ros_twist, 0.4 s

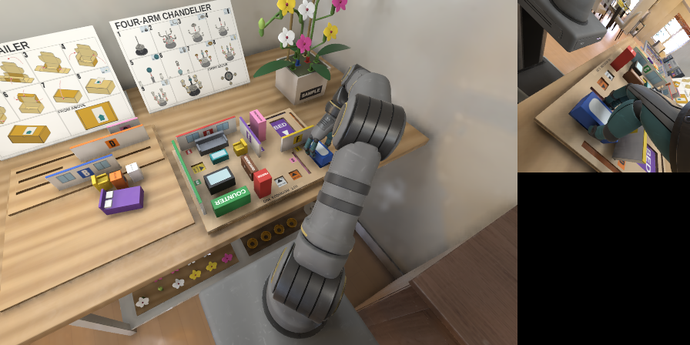R 361 -277 50, -5 -8 -100, -1 100 -8, 33, tips 13 16 104, 18 62 105, 3 62 105. Base. Camera 5 123 613, 53 -28 -80, -48 -88 0

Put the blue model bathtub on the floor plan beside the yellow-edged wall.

twist: {linear: {x: -0.001, y: 0.006, z: -0.006}, angular: {x: 0.02, y: -0.04, z: 0.00}}
gripper: {position: 0.018}
thumb: {thumb_x: 0.000, thumb_y: 0.000, thumb_z: 0.000}
index: {index_x: 0.000, index_y: 0.000, index_z: 0.000}
middle: {middle_x: 0.000, middle_y: 0.000, middle_z: 0.000}
cmd_vel: {linear: {x: 0.000, y: 0.000}, angular: {z: 0.000}}
